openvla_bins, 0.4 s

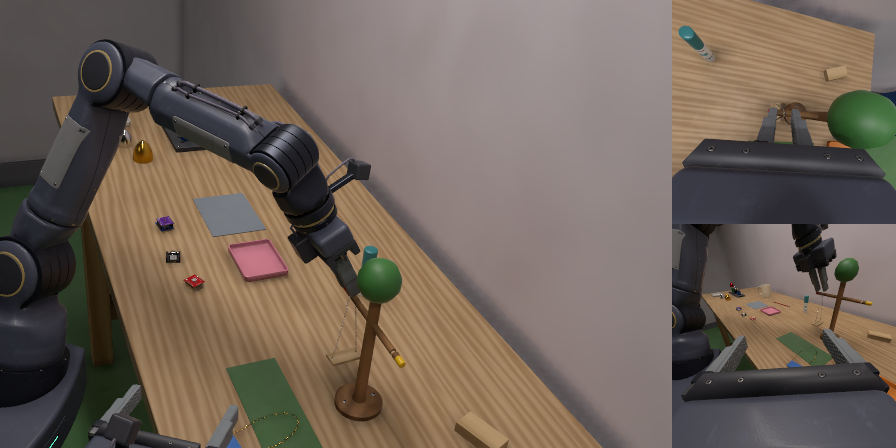R -179 212 866, 23 -39 89, 97 15 -19, 110. L 18 83 1079, 38 75 54, 43 38 -82, 20. Camera 1659, 11 -85 -52

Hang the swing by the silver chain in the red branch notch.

128 128 128 128 128 128 255 104 86 112 128 129 130 125
